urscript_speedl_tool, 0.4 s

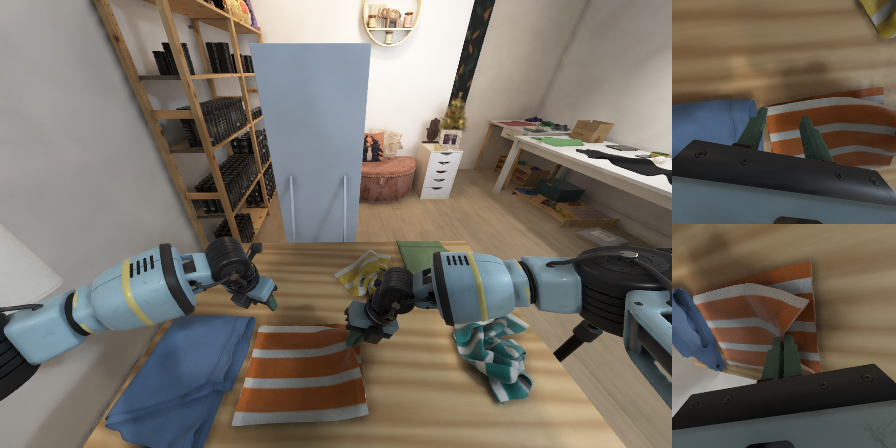R 41 557 295, -41 91 -2, 91 41 4, 3. L -190 508 371, 10 97 24, 94 -2 -35, 46. Base. Head -3 34. Camera 919, 0 57 82, 100 0 0

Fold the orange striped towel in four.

speedl(in_tool([0.001, -0.001, -0.003, 0.01, 0.01, 0.00]), a=5) # right
rq_move(251) # right
speedl(in_tool([0.000, 0.000, 0.000, 0.00, 0.00, 0.00]), a=5) # left
rq_move(149) # left
set_base([0.000, 0.000, 0.000])
set_head([0.00, 0.00])
